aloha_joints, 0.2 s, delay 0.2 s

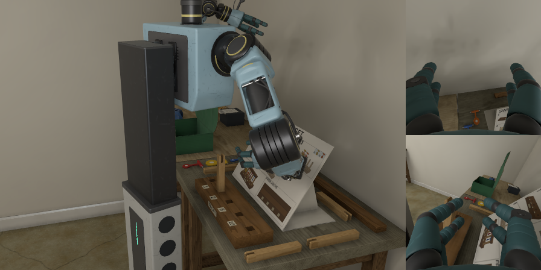R joints -41 52 -14 120 128 -53 -42, 203 -86 201, 2 99 -14, 97 1 25, 31, tips 18 -23 131, 19 24 131, -19 24 131, -19 -24 131. L joints 37 62 -3 131 -107 69 -66, 504 217 567, 80 -45 -41, -45 -89 9, 112, tips 19 66 131, 19 -66 131, -19 -66 131, -19 66 131. Torso joints 849. Base. Camera -557 -982 669, 52 79 -33, 83 -55 0
[0.645, 1.087, -0.055, 2.279, -1.865, 1.213, -1.146, 1.00, 0.019, 0.066, 0.131, 0.019, -0.066, 0.131, -0.019, -0.066, 0.131, -0.019, 0.066, 0.131, -0.711, 0.901, -0.247, 2.097, 2.225, -0.930, -0.725, 0.28, 0.018, -0.023, 0.131, 0.019, 0.024, 0.131, -0.019, 0.024, 0.131, -0.019, -0.024, 0.131, 0.849, 0.000, 0.000, 0.000]

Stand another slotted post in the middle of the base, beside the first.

[0.644, 1.088, -0.053, 2.280, -1.863, 1.213, -1.145, 1.00, 0.019, 0.066, 0.131, 0.019, -0.066, 0.131, -0.019, -0.066, 0.131, -0.019, 0.066, 0.131, -0.268, 1.123, -0.207, 2.216, 2.105, -1.110, -0.512, 0.27, 0.018, -0.023, 0.131, 0.019, 0.024, 0.131, -0.019, 0.024, 0.131, -0.019, -0.024, 0.131, 0.849, 0.000, 0.000, -0.001]
